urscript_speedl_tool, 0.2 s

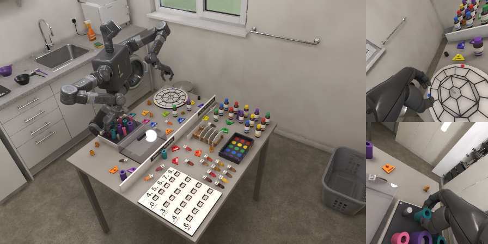R -533 1212 1416, -1 100 -2, -76 -2 -65, 18, tips 15 29 124, 24 61 125, 6 64 125, -10 43 56, -22 42 51. L -188 1156 1945, 1 100 0, -96 1 -29, 28, tips 15 -25 124, 24 -68 125, 7 -68 125, -10 -40 66, -22 -39 59. Base. Camera 1313, -4 63 77, 100 6 0

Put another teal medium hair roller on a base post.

speedl(in_tool([0.000, 0.000, 0.002, 0.00, 0.00, 0.00]), a=5) # right
rq_move(245) # right
set_thumb([-0.002, -0.018, 0.005]) # right
set_index([0.002, 0.007, 0.000]) # right
set_middle([0.001, 0.010, 0.002]) # right
set_ring([0.000, 0.000, 0.000]) # right
set_little([0.000, 0.000, 0.000]) # right
speedl(in_tool([0.000, 0.000, 0.000, 0.00, 0.00, 0.00]), a=5) # left
rq_move(183) # left
set_thumb([0.000, 0.000, 0.000]) # left
set_index([0.000, 0.000, 0.000]) # left
set_middle([0.000, 0.000, 0.000]) # left
set_ring([0.000, 0.000, 0.000]) # left
set_little([0.000, 0.000, 0.000]) # left
set_base([0.000, 0.000, 0.00])
